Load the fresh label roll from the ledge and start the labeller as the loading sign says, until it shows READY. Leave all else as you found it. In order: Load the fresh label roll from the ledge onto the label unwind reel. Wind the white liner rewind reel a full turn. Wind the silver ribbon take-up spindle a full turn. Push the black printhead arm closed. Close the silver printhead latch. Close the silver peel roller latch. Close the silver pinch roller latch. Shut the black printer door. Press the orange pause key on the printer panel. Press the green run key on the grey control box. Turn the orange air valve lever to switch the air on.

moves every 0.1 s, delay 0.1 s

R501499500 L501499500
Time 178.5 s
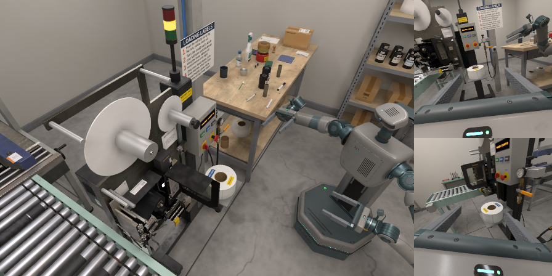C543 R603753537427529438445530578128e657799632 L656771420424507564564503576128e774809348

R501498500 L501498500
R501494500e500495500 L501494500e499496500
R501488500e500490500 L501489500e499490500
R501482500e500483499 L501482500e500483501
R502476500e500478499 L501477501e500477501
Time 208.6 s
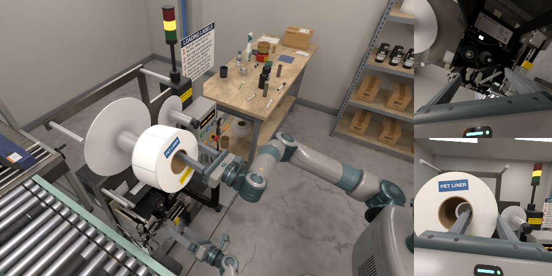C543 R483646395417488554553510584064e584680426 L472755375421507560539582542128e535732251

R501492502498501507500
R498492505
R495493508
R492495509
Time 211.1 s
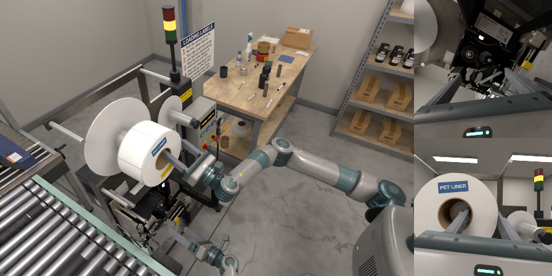C543 R468649405421467552552510585091e582688427 L472754375420507560539582542128e535732252

hold
R503504499
R510501495
R522499488
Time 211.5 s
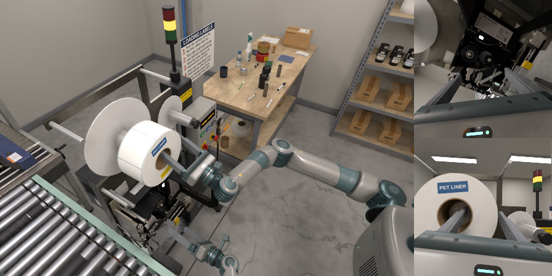C543 R469650404422466553552510585091e582689427 L472755375421507560539582542128e535732252

R535498479
R536499472498499498537e501495500
R526499467495499494500
R508499464491499489500
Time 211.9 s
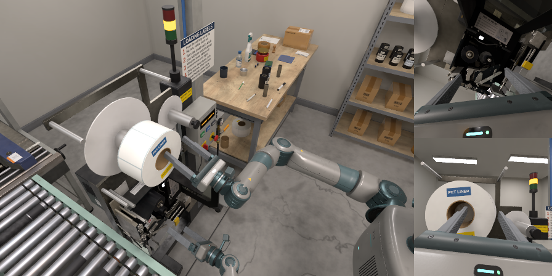C543 R478650397421469552552511585091e582687428 L472755375421507560539582542128e535732252

R492500462488498484500
R482500466485497484500
R478500475484497489500
R475500490484498495500
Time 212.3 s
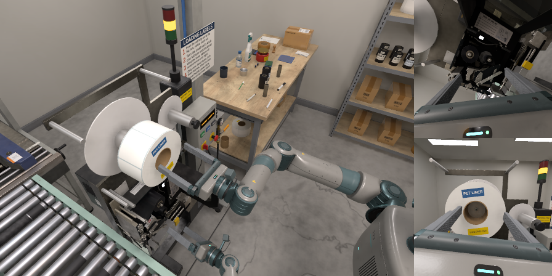C543 R474650385416490553552515584128e578683415 L472755375420507560539582542128e535732252

R472500506486498501500
R468499517490499503500
R465499524
R462499527
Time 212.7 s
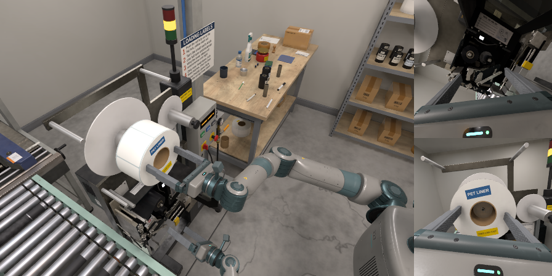C543 R463650388416497554551527582128e576683408 L473754375420507560539582542128e535732252

R462499527
R468500523
R473501520
R479501517500499501500
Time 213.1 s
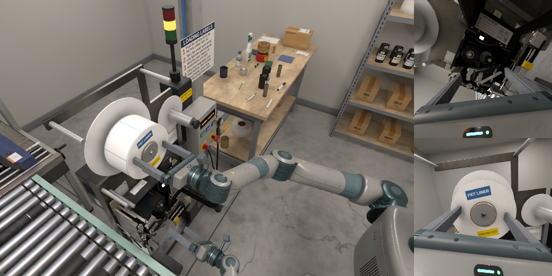C543 R453650394416497554551527582128e576682403 L472754375420507560539582542128e535732252

R482501515
R485501514
hold
hold
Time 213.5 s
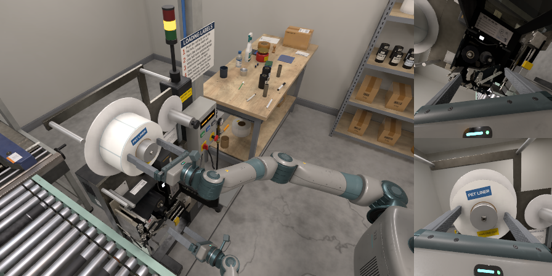C543 R450650395416497554551528581128e575682401 L472754375420507560539582542128e535732252

hold
hold
R507501501497499503500
R520501493493499506460
R535502486488498508460
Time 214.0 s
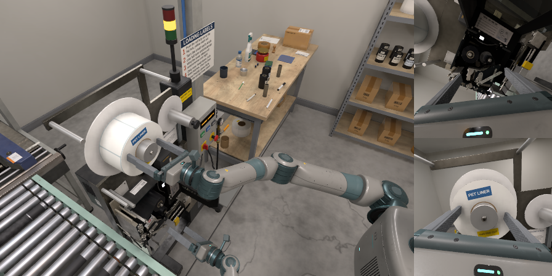C543 R451651396416497554550531581126e575683403 L472755375421507560539582542128e535732252

R547499482486499510460
R549499492483499511467
R543503507481500512500
R535508523480500512500
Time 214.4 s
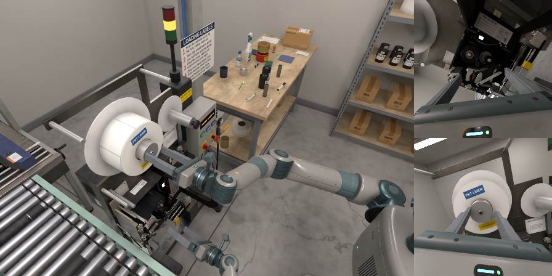C543 R464651391415497553545548575062e576688412 L472754375421507560539582542128e535732252

R531511532479500513500e509526537
R530511536479500513500
R531510536479500513500
R531509535479500513500
